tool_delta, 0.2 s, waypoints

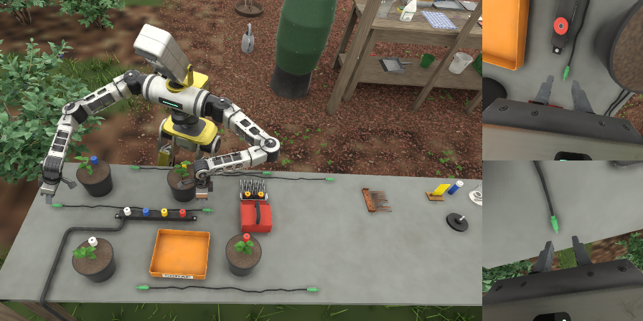R -719 1218 757, -33 93 -15, 8 -13 -99, 36. L -64 1179 758, 3 100 -3, -6 3 100, 36. Base. Camera 1295, 7 76 64, 100 -9 0

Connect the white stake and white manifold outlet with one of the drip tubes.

R507496505511498501500 L489509534499491504500 B500500500
